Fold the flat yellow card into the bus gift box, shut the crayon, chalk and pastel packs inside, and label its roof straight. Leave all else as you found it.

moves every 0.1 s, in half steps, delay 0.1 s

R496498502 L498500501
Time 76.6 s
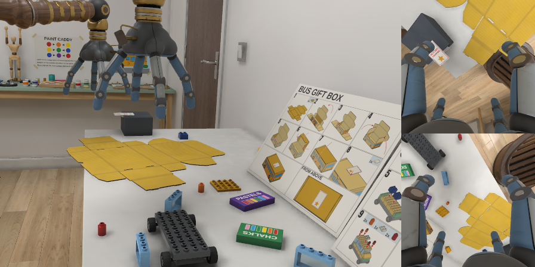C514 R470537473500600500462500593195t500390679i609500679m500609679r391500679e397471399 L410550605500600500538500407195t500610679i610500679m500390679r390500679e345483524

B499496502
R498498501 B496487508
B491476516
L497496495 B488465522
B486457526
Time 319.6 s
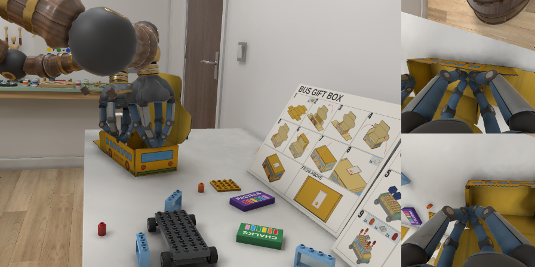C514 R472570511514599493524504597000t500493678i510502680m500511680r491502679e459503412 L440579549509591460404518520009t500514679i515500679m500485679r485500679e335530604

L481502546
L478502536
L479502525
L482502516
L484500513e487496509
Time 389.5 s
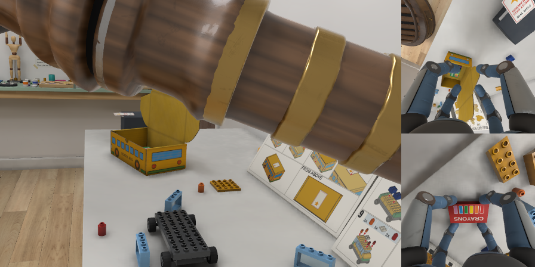C514 R551589296500600500455500589078t500451678i549499678m499549678r450501678e455488323 L439538581525595480486524596059t500540679i539500679m500461679r461500679e320449607

Rr510497497
hold
R497494499
R497484499
R496470502m504491498r510496498
R496450502e494468485
R497432506
R486428530
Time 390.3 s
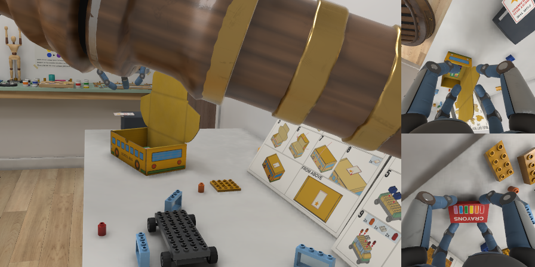C514 R551583296500600500455500589078t500451678i549499678m499549678r450501678e453484320 L439539581525595480486524596059t500540679i539500679m500461679r461500679e320449607

R475434556i491504497r510495497
R469442575502502499500e464464460
R462456596503504501500e468468469
R457472613503508501500e475480477
R457486620503510501500e482496487
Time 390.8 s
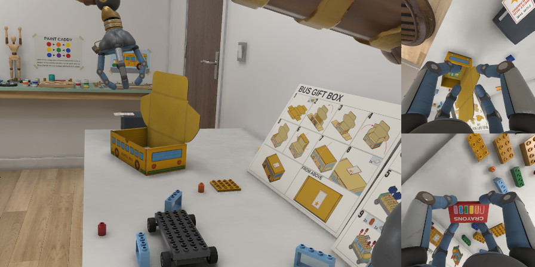C514 R545567312501600499457501590078t500451678i549499678m499549678r450501678e442473308 L439538581525595480486524596059t500540679i539500679m500461679r461500679e320449607

R456492622503510501500i491505498m505491497r510494497e493500495
R455496625503510501500e500498500
R454494623503510501500e510500506
R457492624503510501500e514502510
R457494624503510501500e519506515
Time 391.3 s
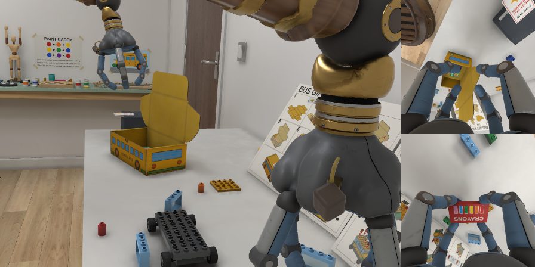C514 R533565346501600499466501594077t500451678i550499678m499549678r450501678e439471305 L439539581525595480486524596059t500540679i539500679m500461679r461500679e320449607

R457494624504510500500e526506520
R457494624504510500500e531508525
R456494622503510501500m506491497r510493497e540510533
R456494622503510501500e545510539
R456494622503510501500e547510543
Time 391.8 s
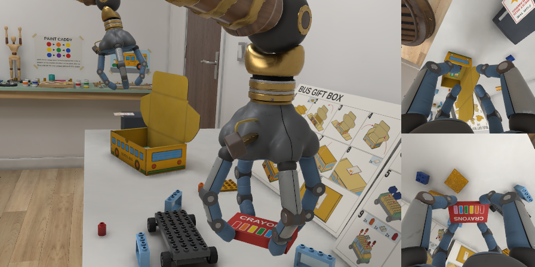C514 R522563380502600501476500597077t500451678i550499678m499549678r450501678e445472310 L439538581525595480486524596059t500540679i539500679m500461679r461500679e320449607

R456492622503510501500
R456492622503510501500
R455494621502510499500e556514563
R455494621500510500500e557514570
R456492622503510501500e556518577
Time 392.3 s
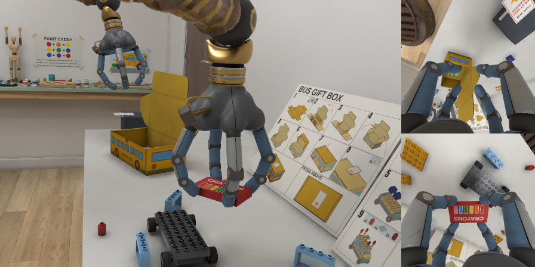C514 R510562414503600501486499599078t500451678i550499678m499549678r450501678e458475323 L439539581525595480486524596059t500540679i539500679m500461679r461500679e320448607

R456494622503510501500e555516580
R457494620502510499500e554514587
R457492620502508499500t500507498i490506498m507492498r510493497
R456492622502510499500
R455494621502510499500e543516608
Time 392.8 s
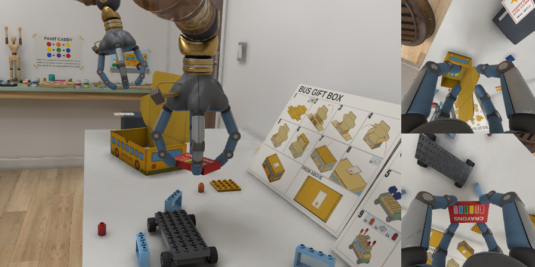C514 R498561449503600502496498600078t500451678i550499678m499549678r450501678e473479346 L439539581525595480486524596059t500540679i539500679m500461679r461500679e320448607

R457494620502510499500e538510611
R457492620503510501500e531512615
R454494619503510501500e524516619
R448498617502508499500e517514620
R445498615504508498500e510510619
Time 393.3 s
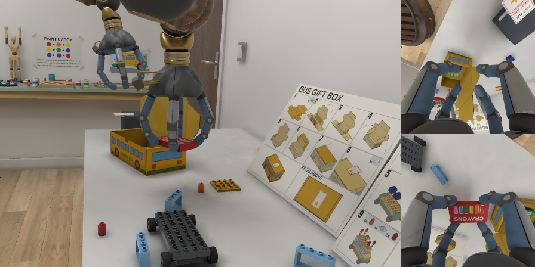C514 R486560483503600502506498600078t500451678i550499678m499549678r450501678e483482377 L439539581525595480486524596059t500540679i539500679m500461679r461500679e320448607

R441498612504508498500e503510618
R438500609502506499500e495514620
R435502609502506499500e488514619
R437500608502506499500e481510616
R439500604502506499500e476504614
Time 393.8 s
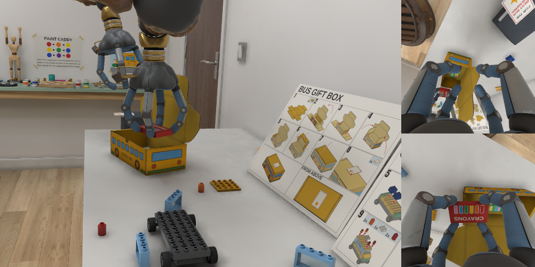C514 R470560515504600502514497599078t500451678i550499678m499549678r450501678e483485410 L439539581525595480486524596059t500540679i539500679m500461679r461500679e320448607

R448500586504506498500e476504592
R470498547e484504551
R491498514e495502516
hold
hold
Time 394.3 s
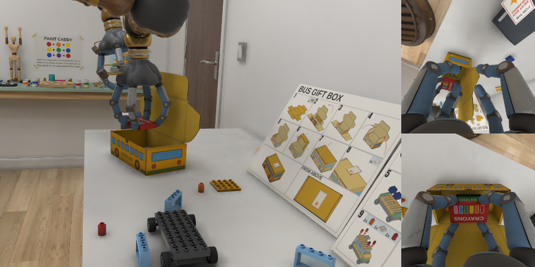C514 R459561534505600502518497598078t500451678i550499678m499549678r450501678e478485430 L439539581525595480486524596059t500540679i539500679m500461679r461500679e320448607

Ri490507497m507491497
hold
hold
R509522504
R517546511
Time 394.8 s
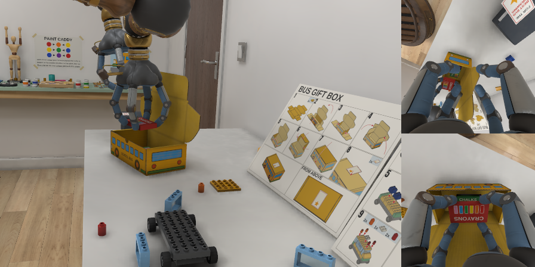C514 R459561534505600503517496598078t500451678i550499678m499549678r450501678e479485430 L439539581525595480486524596059t500540679i539500679m500461679r461500679e320448607

R518554513
R517552511e488522515
R513544507e490516514
R506536503
R502528499
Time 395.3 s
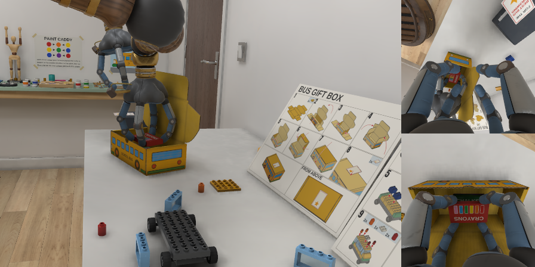C514 R464575538504600503517497598078t500451678i550499678m499549678r450501678e476491433 L439539581525595480486524596059t500540679i539500679m500461679r461500679e320448607

R501520497t500505499i492504498m504493498r507496498
R501510497500500500500t500502499i497502499m502498499r503498499
Rt500499500i501500500m500501500r499500500
Rt500499500i502500500m500501500r499500500
Rt500498500i503500500m501502500r498499500
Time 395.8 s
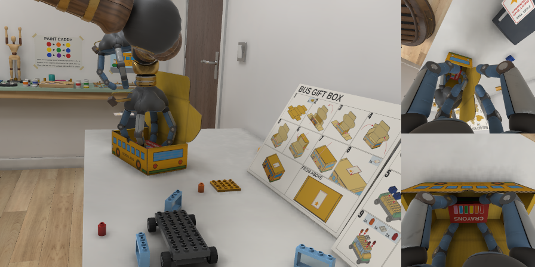C514 R464580538505600503517496598079t500451678i550499678m499550678r449502678e475494433 L439539581525595480486524596059t500540679i539500679m500461679r461500679e320448607

Rt500497500m501503500r498499500
Ri504501500r498499500
Rr498499500
Rm501502500
Ri503499500
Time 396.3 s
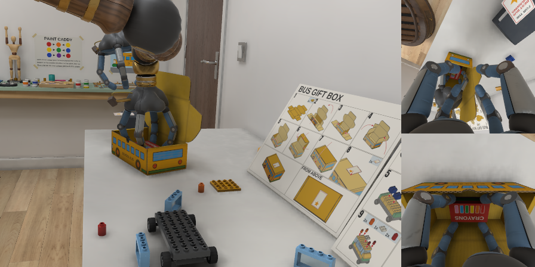C514 R464580538504600503517497598086t500447678i552500678m499553678r447501678e475494433 L439539581525595480486524596059t500540679i539500679m500461679r461500679e320448607

R499494498i503499500r499500500
R498482496i503499500
R497466495m499500500
R494452492i502499500r501500500
R487442489i500500501e510472497
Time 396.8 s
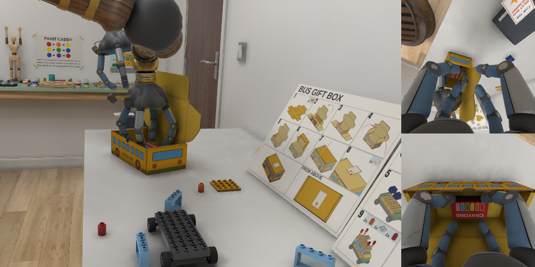C514 R464576538505600503517496598087t500447678i555500678m500554678r446500678e475493433 L439539581525595480486524596059t500540679i539500679m500461679r461500679e320448607

R478434484t500499500i499500500e512466496
R479430473500496500500t500502500i498501500m500498500r502500500e514470484
R514442445503478501500t500508500i493501500m500493500r507500500e524476442
R557458418508460503500t500511500i489501500m500489500r511500500e531478400
R576466404508454503500t500511500i489500500m500489500r511500500
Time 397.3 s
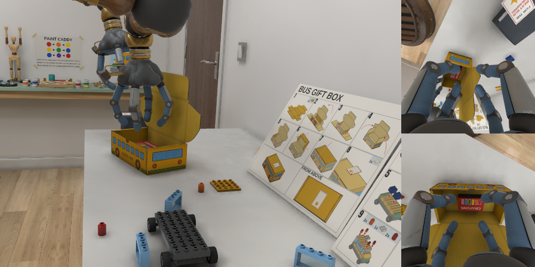C514 R461559531505600505510495599082t500449678i553500679m500552678r448500678e480484425 L439539582525595480486524596059t500540679i539500679m500461679r461500679e320448607

R577466401508452503500t500510500i488500500m500489500r511500500
R575466407510450502500t500504500i495500500m500496500r504500500e510486382
R575466407510452502500t500503500i495500500m500496500r504500500e504482387
R575466407507452501500e497486395
R574466407507452501500t500504499i494500498m500494498r506500498e491490405
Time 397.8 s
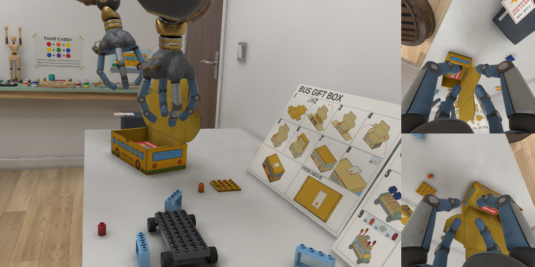C514 R483550505499599515464485592058t500462678i540500679m500539679r461500678e485479390 L439539581525595480486524596059t500540679i539500679m500461679r461500679e320448607

R573466415509452500500t500499500i499500500m501500500r500499500e489488418
R568470426509452500500t500503499i495500499m500496499r504500499
R553476463508452503500t500499501i500500501m500501501r499500501
R539480505508450503500t500502500i498500500m500498500r502500500 L503500501500502500500
R519488553509450500500t500499501i502500501m500502501r499500501 L526502507499516503500
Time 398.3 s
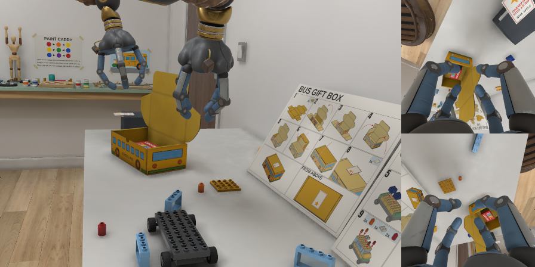C514 R501541485489597522427477565051t500465678i535500678m500535678r465500678e482477369 L439538581525595480486524596059t500540679i539500679m500461679r461500679e320448607

R505494592508452498500m500501501r499500501e517498597 L549504513497530506500
R498500609508454498500e515494616 L558506512495534507500
R497500606508458498500e508498615 L553504511496532505500
R494498566506474499500e502502578 L531500504499520503500
R492496524504490498500 L511496499502508499500
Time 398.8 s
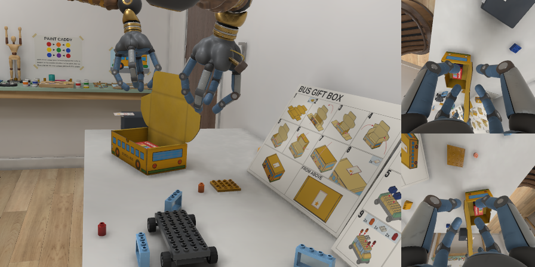C514 R504540509478595521407473523053t500464679i537500679m500537679r463500679e486477394 L451540584514595472509527596059t500540679i539500679m500461679r461500679e337455604

R494494501
L496496497
hold
hold
hold
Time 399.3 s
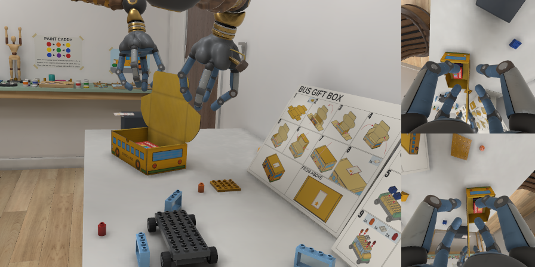C514 R503540512478595522405473519053t500464679i537500679m500537679r463500679e486477397 L452540584514595472513527596059t500540679i539500679m500461679r461500679e339456604

hold
R497498499
L497496499
R497498499
hold
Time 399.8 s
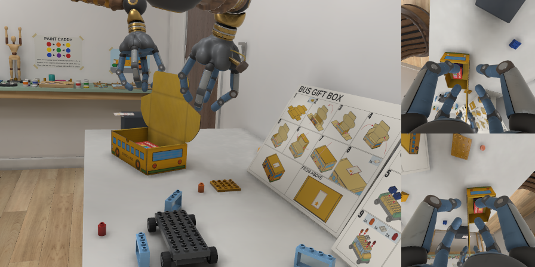C514 R503540512478595522405473519053t500464679i537500679m500537679r463500679e486477397 L452540584514595472513527596059t500540679i539500679m500461679r461500679e339456604

hold
R495516503t500505500i495500500m500494500r505500500 L505526493t500494500i495500500m500505500r505500500
R490534507500498500500t500508500i492500500m500492500r508500500 L510550488501498502500t500488500i490500500m500511500r510500500e525530492
R489540510t500512500i488500500m500487500r512500500 L508538489t500487500i489500500m500512500r511500500e525518492
R489534508t500512500i487500500m500487500r513500500 L503510494t500489500i488500500m500512500r512500500
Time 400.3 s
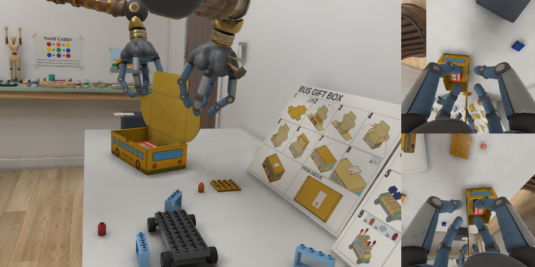C514 R502545514477595521405473518042t500470679i532500679m500531679r468500679e485479398 L454547583513595472512527596045t500532679i534500679m500467679r466500679e341459603

R489528506t500502499i496500498m500496498r504500498 L501514493i495500500m500505500r505500500
R490526503t500506497i491500496m500491496r509500496 L501530488t500494500i495500500m500506500r505500500
R495514503t500505500i496500500m500495500r505500500 L502522490t500494500i495500500m500506500r505500500
R498504501t500503501i498500501m500498501r502500501 Lt500494500i495500500r505500500
Rt500502502i499500502m500498502r501500502 Lt500494500i495500500m500506500r505500500
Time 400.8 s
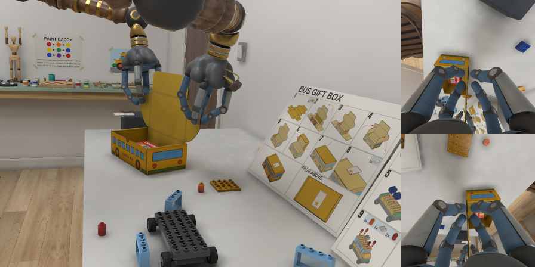C514 R500552515477595522405473518019t500481678i520500678m500519678r480500678e484483400 L455552581513595472512527596022t500520679i524500679m500478679r476500679e343462602

Rt500504500i496500500m500496500r504500500 Lt500494500i494500500m500506500r506500500
Rt500505500i496500500m500495500 Lt500494500i495500500m500506500r506500500
Rt500506500i495500500m500494500r505500500 Lt500494499i494500499m500507499r506500499
Rt500505500i495500500m500495500r505500500 Lt500499499i494500499m500502499r506500499
Rt500500499i495500500m500494500r505500500 Li495500500r506500500
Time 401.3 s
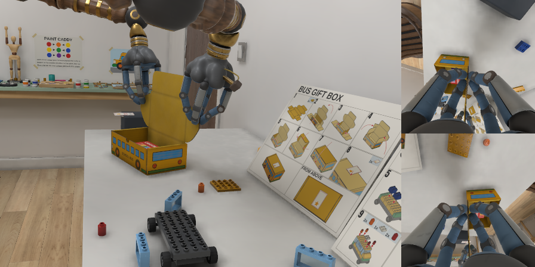C514 R500552515478595522405473518010t500486680i516500679m500515680r484500679e484483400 L455552581513595472512526596009t500512680i516500679m501484680r484500679e343462602

Rt500499499i495500500m500500499r506500500 Li500500499
Rt500504498i497500498m500495497r503500498 Li501500500r505500500
Rt500509497i493500495m499490494r508501495 Lt500498499i496500498m499504498r503500498
Rt500512495i488499492m499485492r513501491 Lt500494497i489500496m499510495r508500495
Rt500511494i486499491m499483491r514501491 Lt500490495i484501492m499515492r513500492
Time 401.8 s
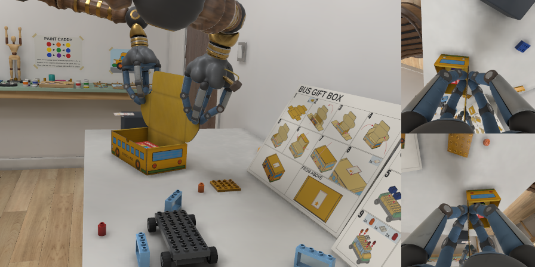C514 R500552515477595522405473518006t500488679i513501679m501513679r487500679e484483400 L455552581513595472512526596010t500513679i515500679m501484680r488500680e343462602

Lt500489494i484501492m499516491r515500491
Li486501492r515500491
R495498496500504500500 L496498497499496498500m499514492
R485498492501526497500i487498492 L487498489503474496500e483488507
R471496488502550495500e500506453 L479496477505450497500e465470511
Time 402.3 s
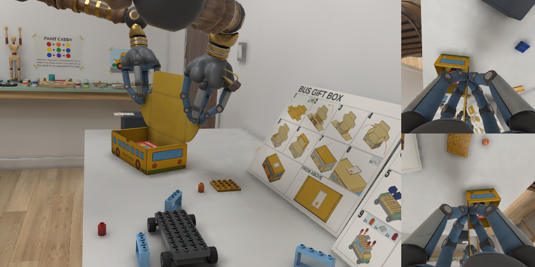C514 R500552515479595522406474522004t500488679i513501678m501512679r488500678e484484400 L455552581515595473508526596006t500512679i512499678m501487678r489500679e342462603

R463496485502560495500e499504451 L475496470507442496500e467466510
R462496488502560495500 L477496469504444495500e478462505
R465500493503558494500m497486491 L482500471503446494500i487502492m498513493
R467502497503556494500 L489502470503446494500
R467502501504554495500 L490504467502448495500e500502500
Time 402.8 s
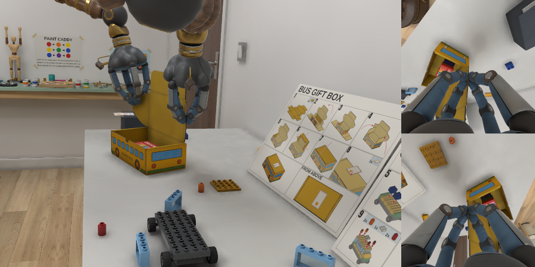C514 R492552512500595531431478569004t500488679i513500678m501511679r488499678e484484387 L449552574529595490458522588005t500512679i512500678m501487678r489500679e333450605

R467502501504554495500 L490502467502448495500e491546505
R466502504506556495500e498516510 L492504468503448494500e491588505
R463502508506558495500e493526526 L497504468503444492500e502602499
R464504512509560495500e488538538 L500506466502440490500m498512493r515499491e520578494
R466508513511562494500e488542547 L499508464501440488500e535554489
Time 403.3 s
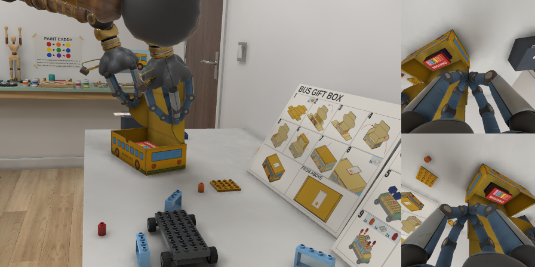C514 R484553513522593530475476594004t500488679i512500678m501512678r488499678e483489388 L448553567536593509421525556005t500512679i512500678m501487678r489500679e331463606

R468508512511562492500e487544552 L502508465502442487500
R468510512515558490500e483548550 L503512467505444484500
R472510512515546490500e484542542 L501512472505454484500
R483506507508526494500 L498506483503474489500
R492502502503510496500 L499504494502490495500t500490494i487503493m497512493
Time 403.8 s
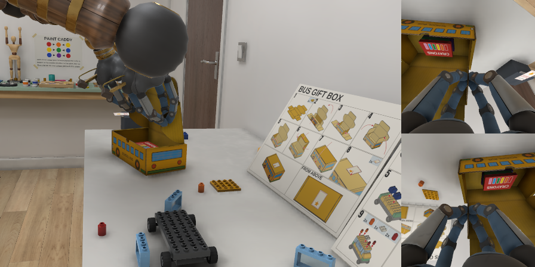C514 R477555517542587525521464591004t500488678i512500678m501512678r488499678e479501399 L448555559539587529408536515005t500512679i512500678m501487678r489500679e339476602

hold
hold
R494512492508498489500 L492512493509498491500
R486522487517498476500 L484522486517498477500
R483526484519500472500i487497493m497486492r513502492 L480528483519500472500
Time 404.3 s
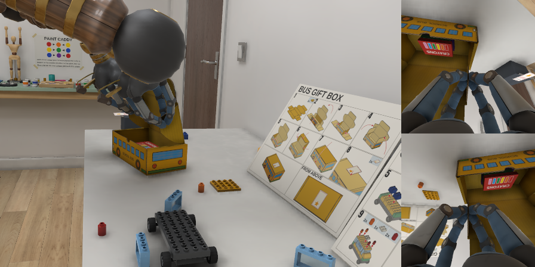C514 R476557516548583528520458589004t500488678i512500678m501512678r488499678e478503399 L447556558544583535410542514005t500512678i512500678m501487678r489500679e340479601

R481528485519500472500e487528475 L481528485519500472500
R483528489518498470500 L482530487521500471500i487504493
R485530488519498472500 L485532488521500471500e493550486
R487530489519498472500 L486530490520500474500
R488528490516498474500 L486528491519502476500
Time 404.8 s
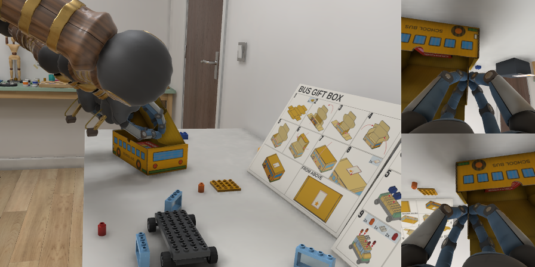C514 R472563513567561542505439579004t500488678i512500678m501512679r488500678e474511392 L443563555564561548424561523005t500512678i512500678m501487678r489500679e335492599

R492518493510498484500 L490520494512502485500
R495506496505500493500 Lt500489494i488505493m496511494
L498502496502500499500
hold
L499500498
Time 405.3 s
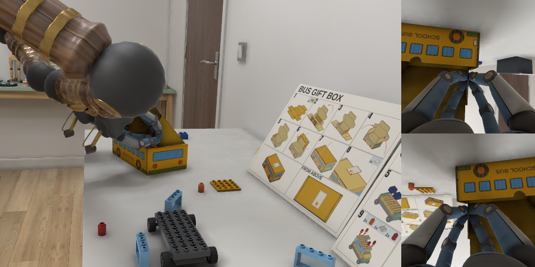C514 R471566512573550546497434575004t500488678i512500678m501512679r488499678e471516391 L442566555569550552431566529005t500512679i512500678m501487678r489500679e334499597

hold
Rt500508496i490497495m497489494r510502495
Rt500503499i497499498m499496498r503501498
R499496498t500499500i501500500m500501500r499500500
R501494497i501500500m500501500r499500500
R501494497t500498499i501500499m499502499r498500499
R500494496t500498499i502500499m499502499r498500499
R497492495t500495499i506500500m499507500r494501500
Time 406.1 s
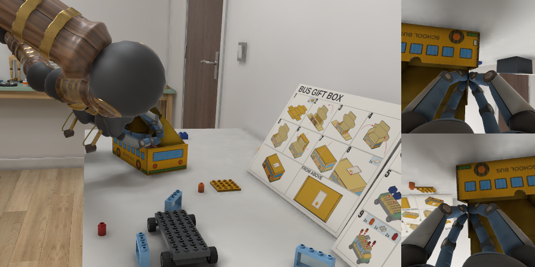C514 R472566512573550546497434575009t500485679i514500679m501514679r486499678e471515390 L442566555569550552431566529005t500512679i512500678m501487678r489500679e334499597

R483484489t500488500i512500501m499514500r488501501 Lt500489493i488506493m497510494r516499490
R469474480t500483500i515500501m499516501r485501501e504496498
R462470475t500484499m500511501e504496498
R458466475498500501500t500496500i502500501m500502501r497500501e501498502
R441448479491496509500t500499500i504500500m500503500r496500500e503496514
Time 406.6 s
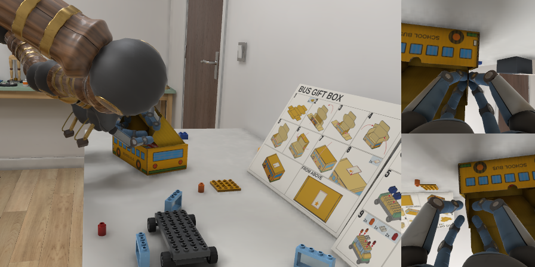C514 R466561508573550547497434575041t500468679i528500678m500529679r472500678e472514389 L442566555569550552430566529005t500512678i512500678m501487678r489500679e334499597

R427428486482494518500t500496500i508500500m500508499r491500500e505494536
R436416511479494520500t500493500i511500500m500511500r489500500e507492564
R456414537480494517500e506486585
R474414559483494516500e505478597
R487420566485494515500e512454597
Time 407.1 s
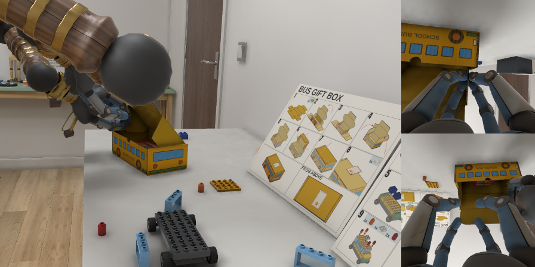C514 R450542509562566542502446584057t500461679i538500679m500538679r462500679e473512402 L442566555569550552430566529005t500512678i512500678m501487678r489500679e334499597

R494448544491498509500e516446566
R496476518e514460527
R499492503500498500500e508480503
Li488507493m496509495
hold
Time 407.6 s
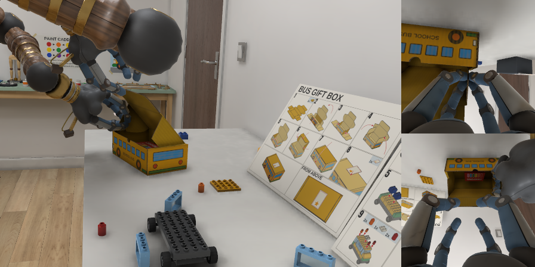C514 R448531519556574538503453588059t500460679i540500679m500540679r461500679e476502417 L442566555569551552430566529005t500512678i512500678m501487678r489500679e334499597

hold
R521522509t500502500i497500500m500496500r503500500
R540544520t500508500i491500500m500491500r509500500
R537546519501498502500t500512500i487500500m500487500r512500500
R526536516t500505500i494500500m500494500r505500500
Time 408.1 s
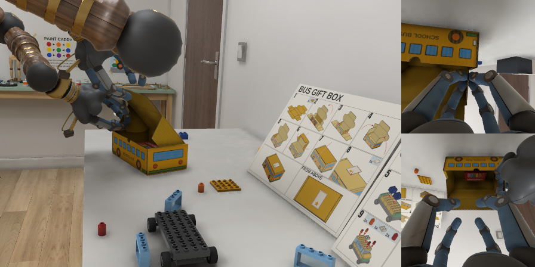C514 R453536521556574538503453588054t500463679i537500679m500537679r463500679e476503414 L442566555569551552430566529005t500512678i512500678m501487678r489500679e334499597

R515518508t500505500i494500499m500493499r506500499
Rt500505500i494500499m500494499r506500499
Rt500505500r505500500
Rt500505500i495500500m500495500r504500500
R499500498t500505500i496500500m500495500r504500500
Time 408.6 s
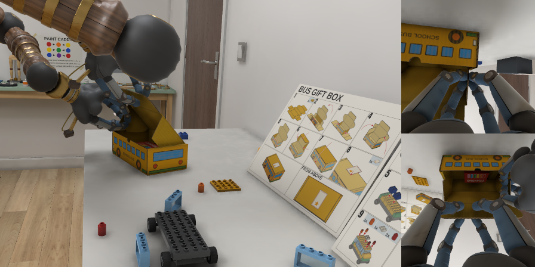C514 R457541524555574539502452588031t500474679i525500679m500525679r474500679e476505412 L442566555569551552430566529005t500512678i512500678m501487678r489500679e334499597

Rt500505500i496500500m500495500r505500500
Rt500505500i495500500m500495500r505500500
Rt500505500i495500500m500495500r505500500
Rt500505500i495500500m500495500r505500500
Rt500505500i495500500m500495500r505500500
